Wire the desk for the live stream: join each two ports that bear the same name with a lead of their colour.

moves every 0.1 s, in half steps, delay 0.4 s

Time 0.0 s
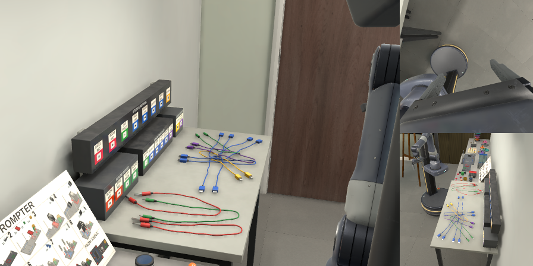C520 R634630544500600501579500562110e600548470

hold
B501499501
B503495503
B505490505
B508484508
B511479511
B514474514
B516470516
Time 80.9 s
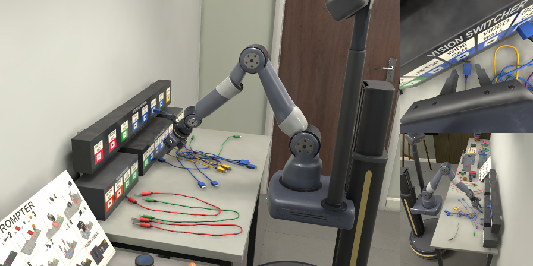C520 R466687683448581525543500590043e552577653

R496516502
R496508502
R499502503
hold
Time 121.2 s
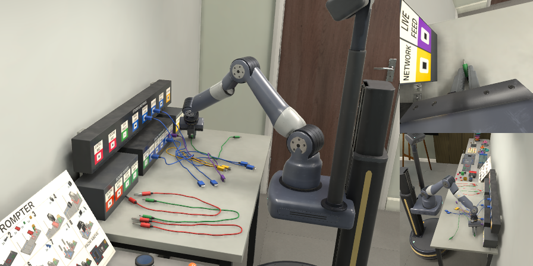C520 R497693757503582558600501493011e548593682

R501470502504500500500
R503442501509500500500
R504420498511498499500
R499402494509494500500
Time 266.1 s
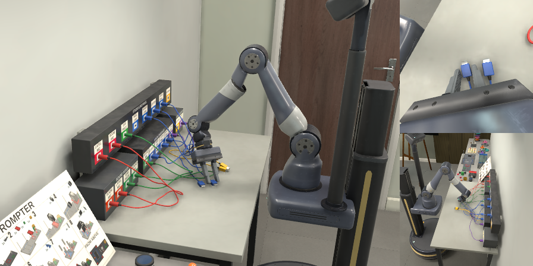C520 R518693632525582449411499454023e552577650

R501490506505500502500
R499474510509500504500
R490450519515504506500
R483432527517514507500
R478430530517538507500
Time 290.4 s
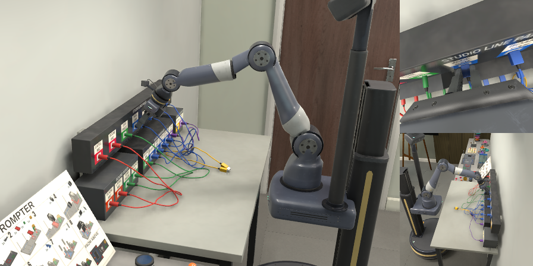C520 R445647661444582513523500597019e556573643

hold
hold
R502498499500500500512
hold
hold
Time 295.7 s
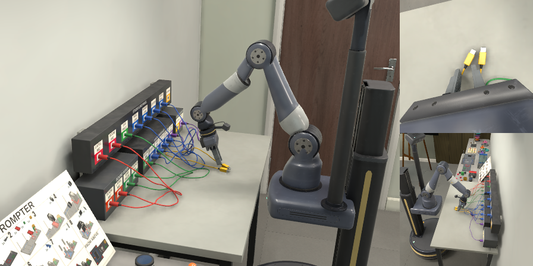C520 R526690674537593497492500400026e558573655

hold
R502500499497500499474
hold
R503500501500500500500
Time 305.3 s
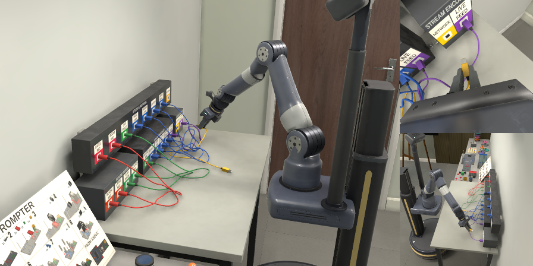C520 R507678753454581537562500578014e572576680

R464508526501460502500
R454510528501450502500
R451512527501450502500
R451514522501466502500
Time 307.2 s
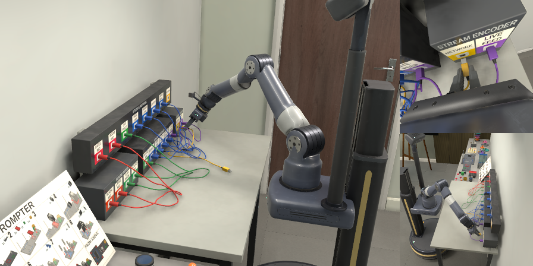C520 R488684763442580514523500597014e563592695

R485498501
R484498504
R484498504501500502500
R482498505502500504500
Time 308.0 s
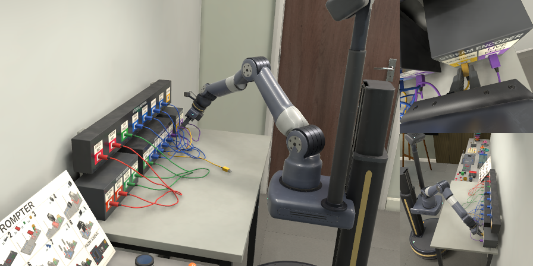C520 R483684764444582514523499597014e560595696

hold
hold
R489498504502500504500
R503498501503500501500
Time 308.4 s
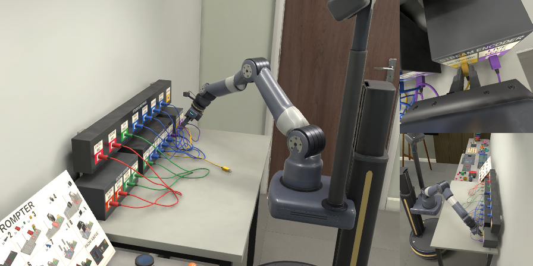C520 R483684764444582513522500597014e560596697

R506498499
R504498498500498500500
hold
hold
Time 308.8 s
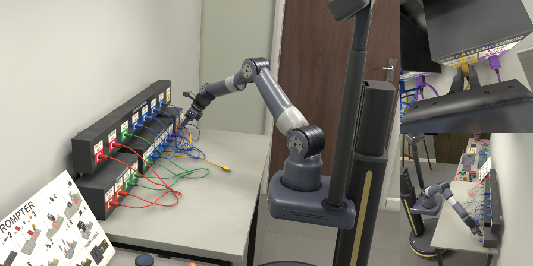C520 R483684764444582513523500597014e560596696

hold
hold
R504498498500500500512
hold
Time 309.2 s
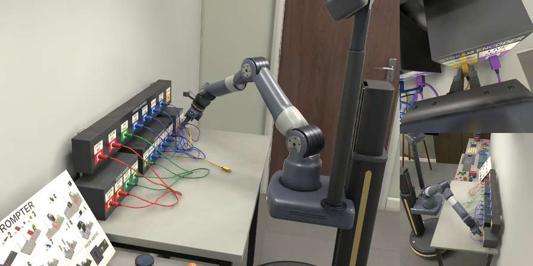C520 R483684764444582513522499598014e560595696

hold
hold
R502496499
R505486497
R510470497
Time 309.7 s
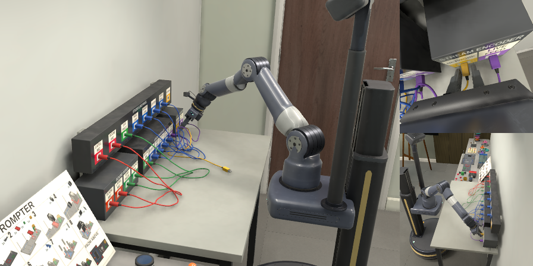C520 R483684764444582513522499598026e560595696

R518444495
R525424491500496500503
R529406486500486500500
R532402480500476500500
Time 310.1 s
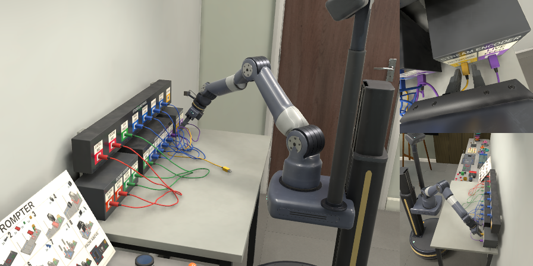C520 R484682764444582513522499598026e560595696

R537400468500464500500
R539406454498454501500
R540412439498444501500
R539424426500436500500
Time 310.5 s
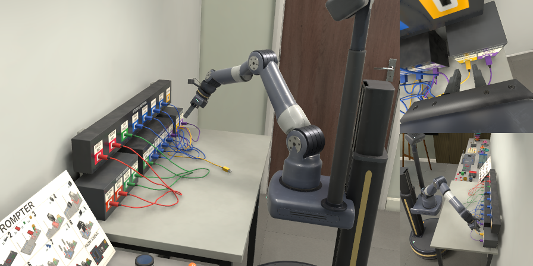C520 R489664762443582509515499599029e566587692

R541438412500434500500
R541454400497434499500
R539470392497434499500
R534482388497434499500
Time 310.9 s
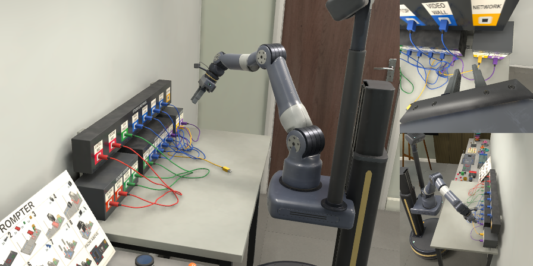C520 R498645751444582488478499598029e573580687

R533494386500434500500
R531502385500434500500
R532508387497434499500
R533514389497434499500
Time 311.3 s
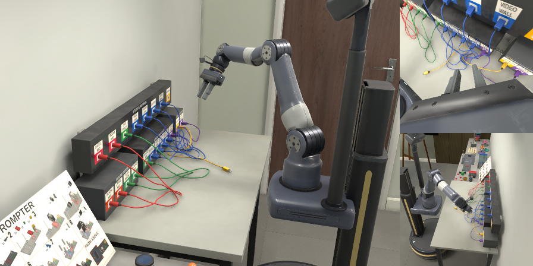C520 R507636729456582463434499576029e577575681

R533522393500436500500
R533532398500436500500
R533546402499436498500
R532558412499436498500
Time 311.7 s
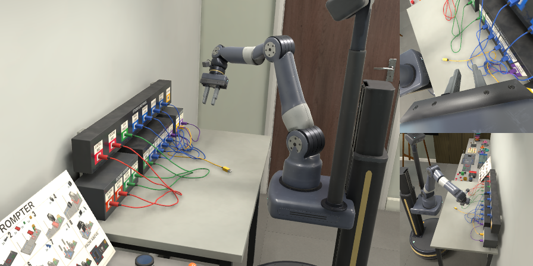C520 R513636708476582448409499541029e577570672

R529570425500436500500
R527580437500440500500
R525590450500448500500
R522596461500456500500
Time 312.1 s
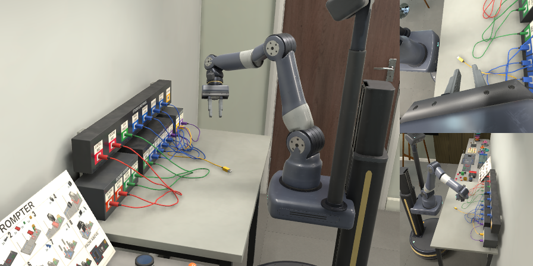C520 R522645683507582444401499488029e577567664

R517594473500468500500
R513588482500480500500
R511574487500490500500
R510560492
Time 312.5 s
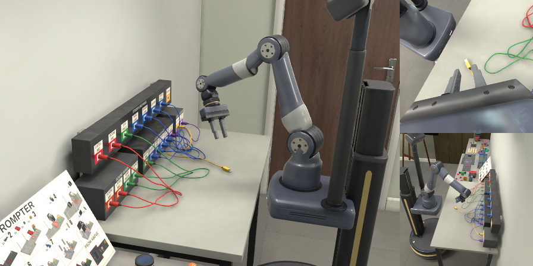C520 R527664670530582452415500447029e570569660

R507540496501500502500
R505524497
R502510499
hold
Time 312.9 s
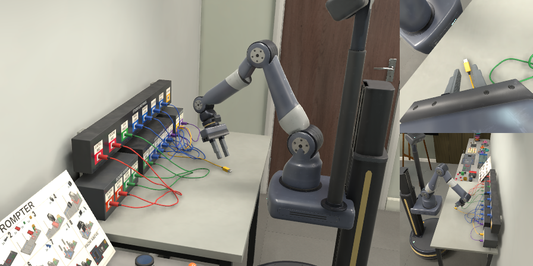C520 R530682666537582456423500436029e561574662

hold
hold
hold
R506510494498498501500
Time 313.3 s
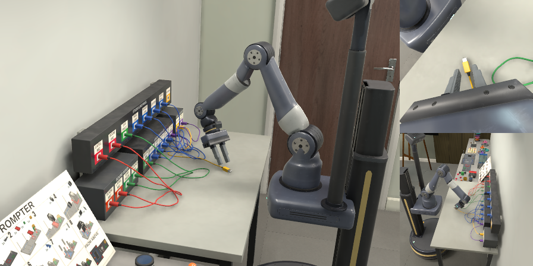C520 R530687666536582456423500436029e558576664

R510520490
R510522490500498500500
R507522492500498500500
R506516494
R505510497
R502504499
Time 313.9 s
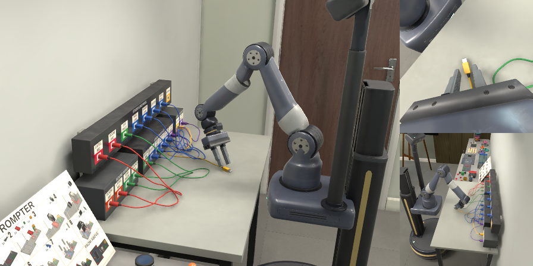C520 R531689665536582456423499436029e557576664

hold
R500502500500500500471
hold
hold
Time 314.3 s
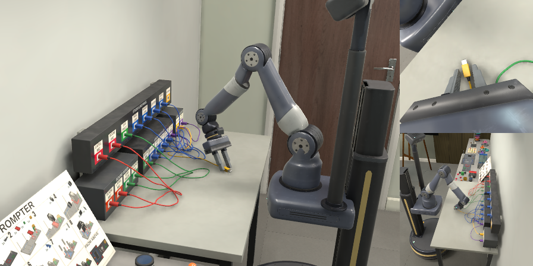C520 R533693664536582456424499435029e556578664

hold
hold
hold
hold
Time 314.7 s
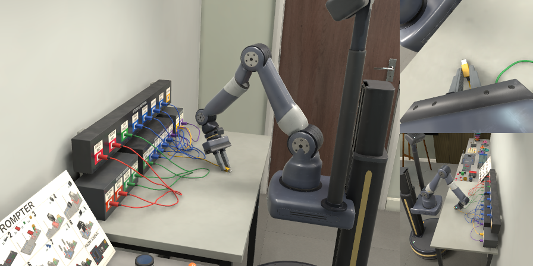C520 R532693664537582456424499435015e555578665

hold
R504490503504500503500
R506478506505500504500
R506456515507502505500
R506438524508504507500
R503426535509510509500
R501420543511520508500
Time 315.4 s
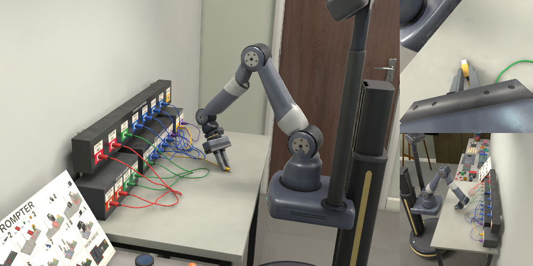C520 R533692664536583457424499435014e556577664

R496422550512534505500
R491426555510544506500
R490430560509554504500
R487436564508560502500
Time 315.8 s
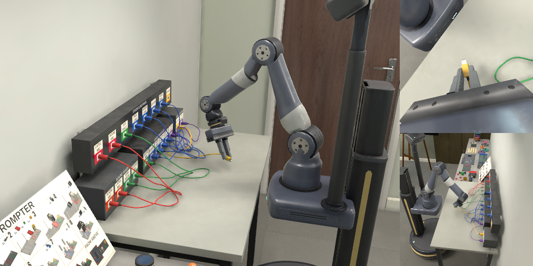C520 R533680669530587461422499438014e567570660

R483440569507562501500
R479444573506564499500
R474450578506566499500
R472456582504568500500
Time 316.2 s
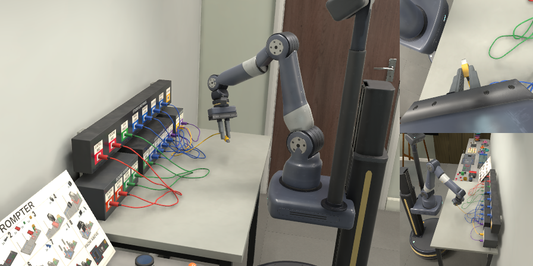C520 R531663681513591461406499466014e579565659

R468464584504568498500
R465470585502566499500
R462476589501568502500
R462482589501568502500
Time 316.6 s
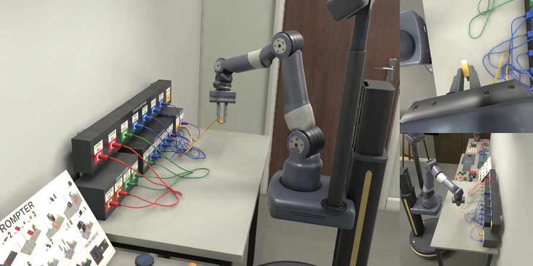C520 R527651697494593463401499515014e583565661

R459486588499570503500
R457490588497570504500
R453492589498570505500
R451494589499568507500
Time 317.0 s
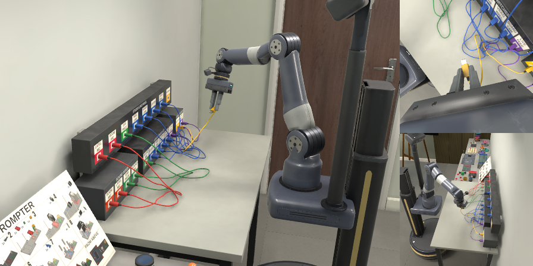C520 R519644716477593472421499561014e581567668

R447496586500568509500
R442500582501564511500
R438506575502554512500
R434510571503542514500
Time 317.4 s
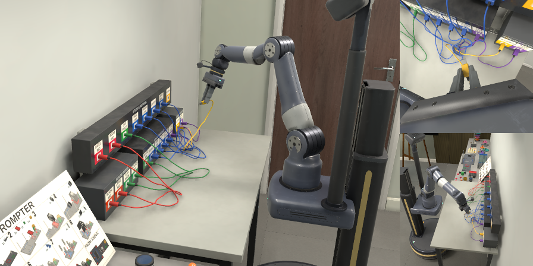C520 R509641735463592485463500593014e577572676

R431514558503526514500
R434518545503514514500
R442518532504506511500
R452514521503502510500
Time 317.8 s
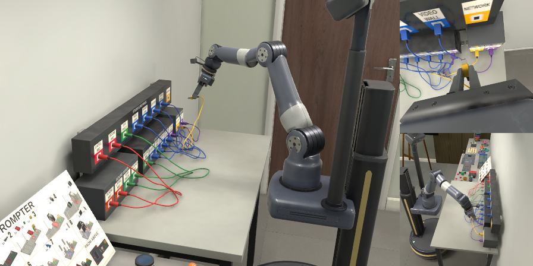C520 R498641751455589502504500600014e571578683

R469508510502500508500
R481506503501500506500
R491502500502500504500
hold
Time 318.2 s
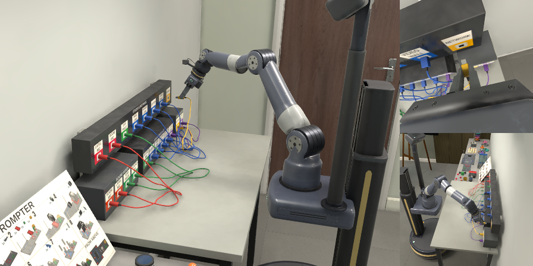C520 R481645764447584512522500597014e564587690

hold
hold
hold
hold
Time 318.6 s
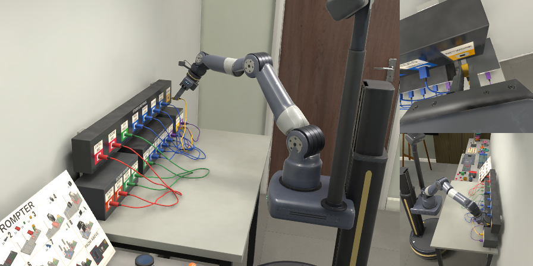C520 R476647765443581513522500597014e561590691

hold
R499496498
R495496498501498502500
R491498500
R490498503
R489498501
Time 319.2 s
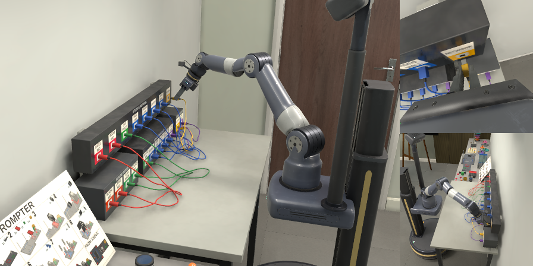C520 R476647766443581513522500597014e561590691

R488498502
R486498503
R483498502501500502500
R483498502502500504500
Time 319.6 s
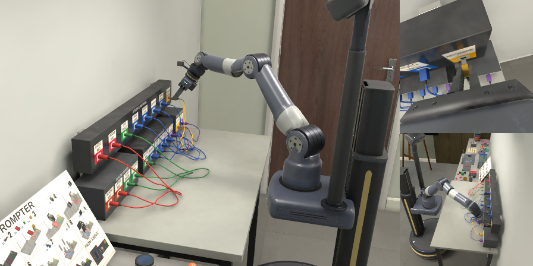C520 R474647766443581513522500598014e560591692

R481498503503500505500
R481496503
R475496505501500506500
hold
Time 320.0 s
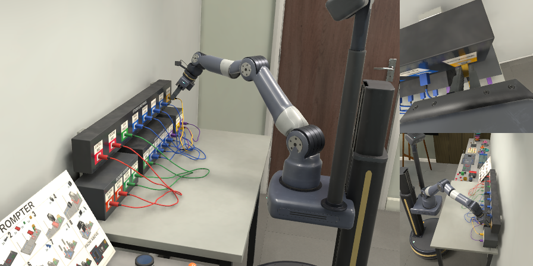C520 R471647767443581513522499598014e558594693

R475498505
R475498505505500509500
hold
hold
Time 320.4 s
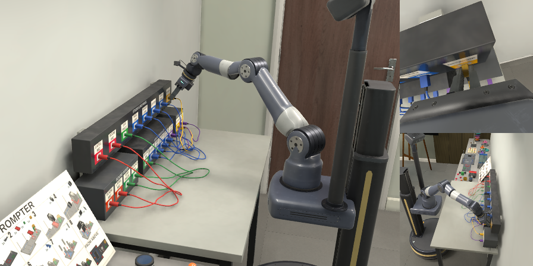C520 R471647767443581513522500598014e557596694

R489498501503500505500
R504498498501500502500
R505498497
hold
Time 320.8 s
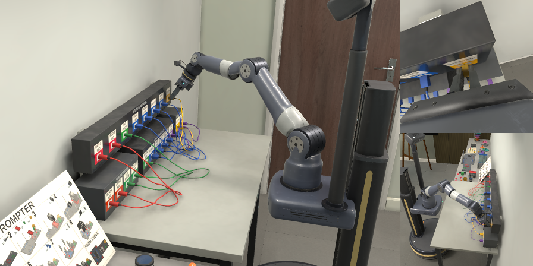C520 R471647767443581513522500598014e557596694

hold
hold
hold
R503496496500498500512
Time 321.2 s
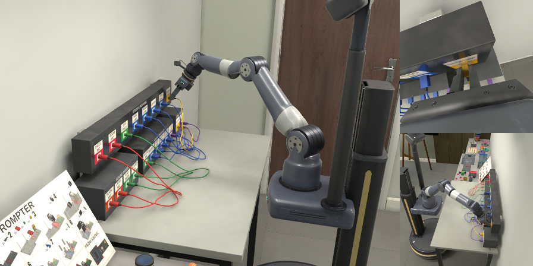C520 R471647767442581514522500597014e558594693

hold
R504498498
hold
R505494497500500500507
R511484494
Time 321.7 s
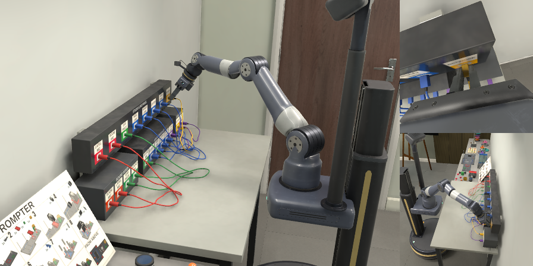C520 R471647767442580513522500598019e558594693

R519468485
R529450473
R530440451
R526444431
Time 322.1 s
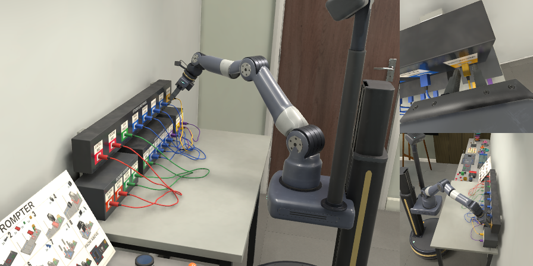C520 R471647766442580513522500598033e558594693

R515454412499500498500
R503472405
R492486402
R485494399499502498500
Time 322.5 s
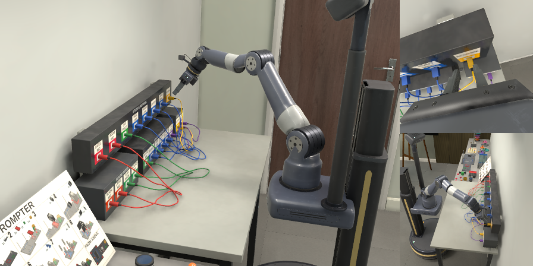C520 R476638761442580513522500598033e563585687

R477500401
R469506403
R463516415
R455528431
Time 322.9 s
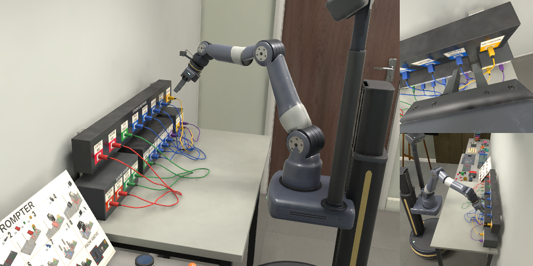C520 R477631741442581513522500598033e570573673

R456536453
R461536474
R471528489
R482518496
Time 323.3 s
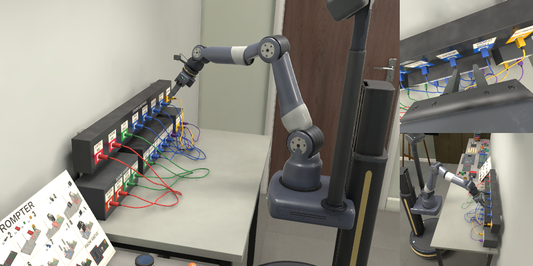C520 R471633720443581514523500597033e571569662

R491508500
hold
R502500499
R502498499
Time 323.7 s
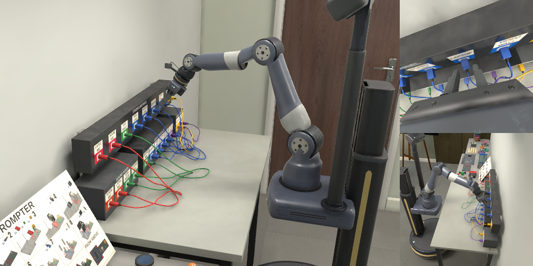C520 R463640713443581513523500597033e565571662

hold
hold
hold
hold
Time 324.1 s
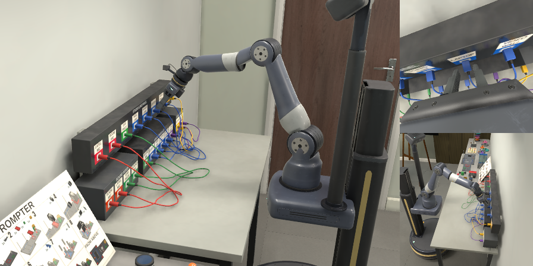C520 R461641713443581513523500597033e564572662

R498506501502500499500
R493516504
R490520503
R490518503
R492514502
R496508502
R500502500
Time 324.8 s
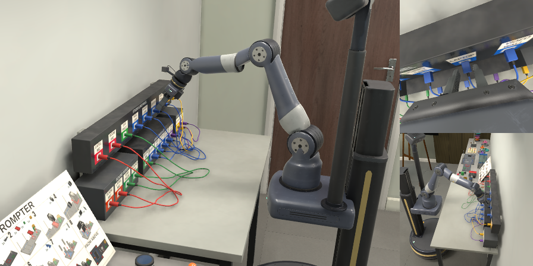C520 R460644713444581514523499597033e563573663

R502500499
R502500499500500500467
hold
hold
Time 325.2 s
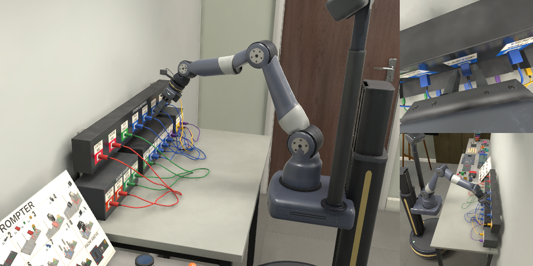C520 R458647714444581514523499597033e561574664

hold
hold
hold
hold
